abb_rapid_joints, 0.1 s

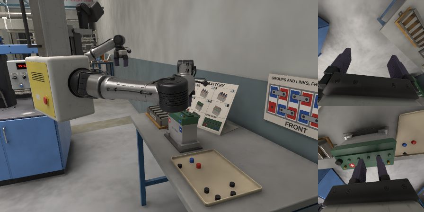R joints 76 82 -66 116 92 -99 61, 403 -448 213, 0 0 -100, -45 -89 0, 29. L joints 100 39 -71 88 97 -115 52, 548 232 367, 0 0 -100, 0 -100 0, 94. Torso joints 280. Base. Camera -394 -1016 477, 70 66 -27, 68 -74 -3
T_ROB_R: MoveAbsJ [75.7,82.2,-66.3,116.4,92.4,-99.4,60.9], vmax, fine, tool0;
T_ROB_R: g_MoveTo 29.1;
T_ROB_L: MoveAbsJ [99.6,38.8,-71.1,88.2,97.4,-114.9,52.4], vmax, fine, tool0;
T_ROB_L: g_MoveTo 94.0;
Set_torso [280.1];
Set_base [0.0,0.0,0.0];

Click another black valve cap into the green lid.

T_ROB_R: MoveAbsJ [73.8,90.7,-65.9,115.0,93.4,-97.0,49.9], vmax, fine, tool0;
Set_base [0.1,0.1,0.0];
